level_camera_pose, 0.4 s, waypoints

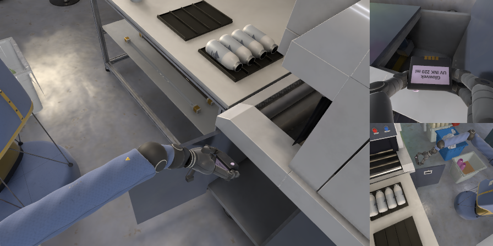R 191 869 505, 75 61 27, -50 25 83, 85, tips 0 -57 176, 15 50 178, -15 50 178. Camera 1643, 4 78 63, 100 -5 0
R548717376575561527450525583085t500500500i500500500m500500500

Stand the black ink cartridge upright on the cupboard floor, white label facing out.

R567746381575548545446505584070t500516499i500487499m500487499
